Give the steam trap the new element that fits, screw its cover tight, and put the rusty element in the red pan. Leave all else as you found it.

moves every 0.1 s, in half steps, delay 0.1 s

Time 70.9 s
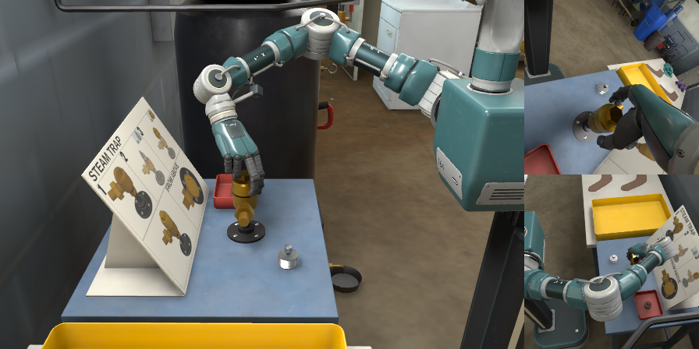C527 R492619476500600500560500420073t515503624i524591625m507592625r490541560l479539555e538553543

R504500496500380500500t500501500i500499500r500498503l500501503e453518402
R504498498502376500500i500499500r500499503
R504498498502376500500l500500503
R504500498502376500500r500501501
R502500500502376500500r500501501
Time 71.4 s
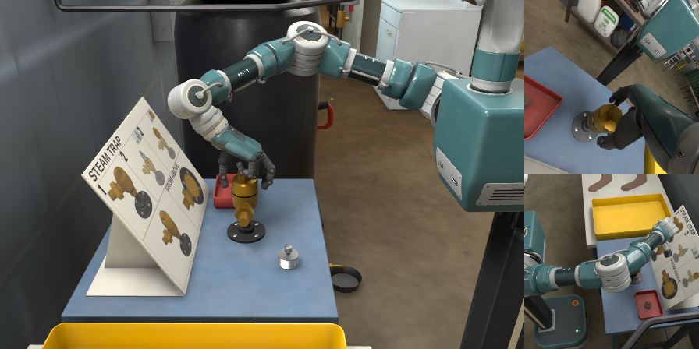C527 R492620475500600499599500511072t515503624i524590625m507590625r490539564l478539559e528558522

R502498500502376500500r500501501e500478458
R502498498502376500500
R502498498502376502500r500500501
R502500498500376502500
R502498498500376500500e524450522
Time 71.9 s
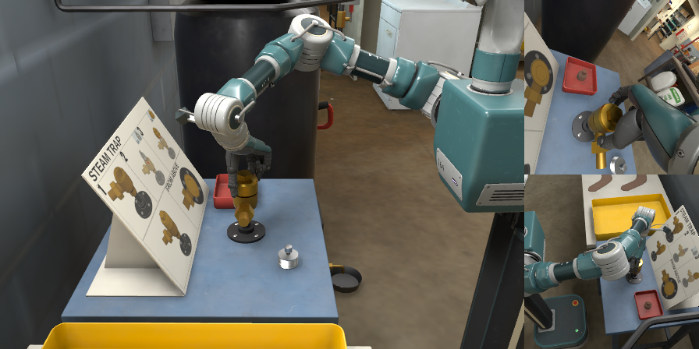C527 R492620475500600500539500592072t515503624i524590625m507590625r490540566l478539559e528553514

R502498500500376500500e531442531
R504498498502376500500
R504500498500378500500
R502500498500378500500
R502498500498378500500
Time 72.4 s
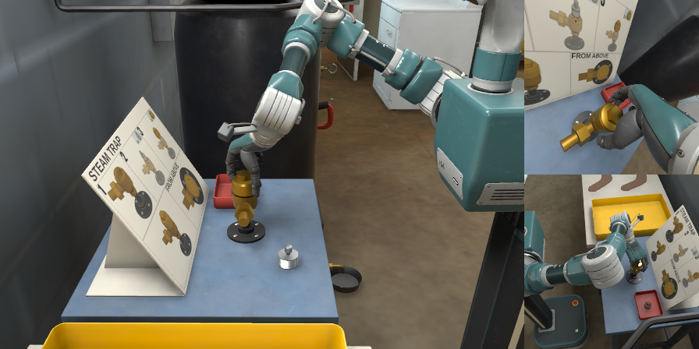C527 R492620475500600500438500579072t515503624i524590625m507590625r490540566l478539559e535543525

R504498498498378500500
R504500498498378500500t500503500i500497500m500497500
R502500498498382500500t500505500i500495500m500495500
R500500498498390500500t500505500i500495500m500495500
R500498498498414500500t500505500i500495500m500495500
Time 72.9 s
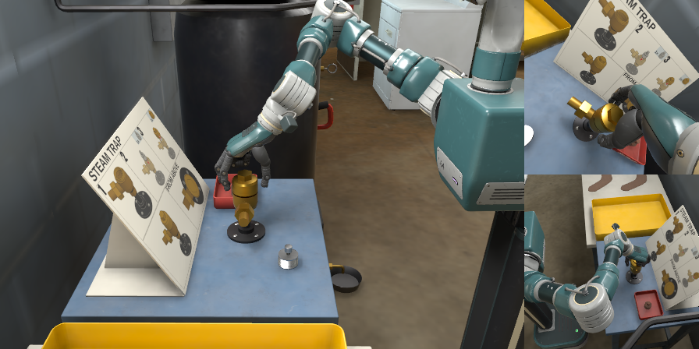C527 R492620475500600501401500486065t515507624i524586625m507586625r490540566l478539559e545548551

R500498498498442500500t500505500i500495500m500495500
R500498498498472500500t500505500i500495500m500495500
Rt500504500i500495500m500495500
Rt500499500i500495500m500495500
Ri500499500m499500500
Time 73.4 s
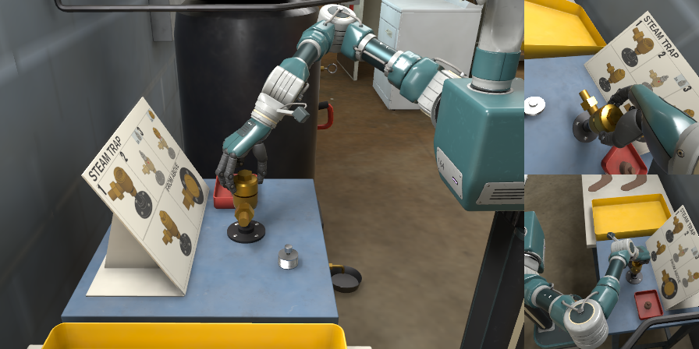C527 R492619475500600500412500452053t515511624i524579625m507580626r490540566l478539559e550553559

Rt501516498i499494499m499493498r500500499l501500499
Rt502533493i499486498m499486496r500500497l501500497
Rt503544487i498480496m500480494
R502498498500508500500i498479496r500500497
R502498498500522500500t503543486i498477494m500477493r500500497l500500498e497488488
R502500498502546500500i498477495l500500498
